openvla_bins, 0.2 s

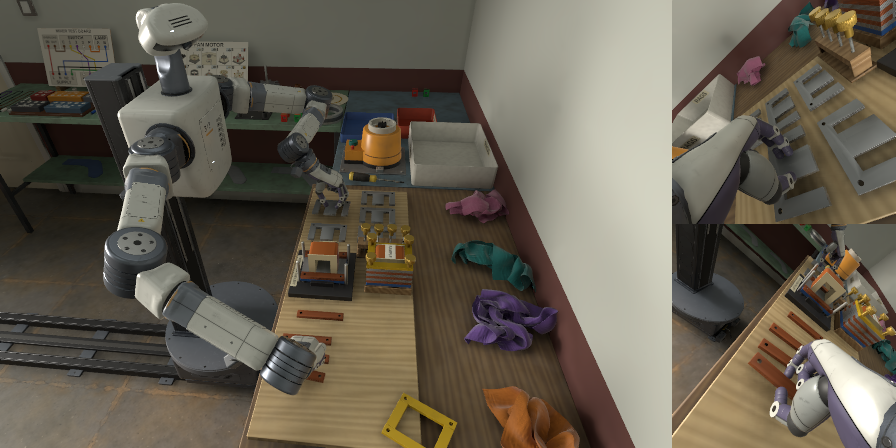R -76 318 860, 2 80 60, 11 -60 79, 5, tips 20 34 106, 18 64 107, 6 45 63, -10 43 56, -22 42 51. L -14 -65 1320, 5 79 61, -100 1 6, 22, tips 13 -29 123, 23 -64 124, 6 -69 125, -10 -42 56, -22 -41 51. Base. Camera 807, -2 -79 -61

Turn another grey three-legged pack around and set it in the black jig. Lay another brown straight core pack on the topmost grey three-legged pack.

128 127 128 128 128 128 0 128 128 128 128 128 128 128 128 128 128 128 128 128 128 128 128 127 127 128 128 128 19 128 128 128 128 128 128 128 128 128 128 128 128 128 128 128 128 128 128
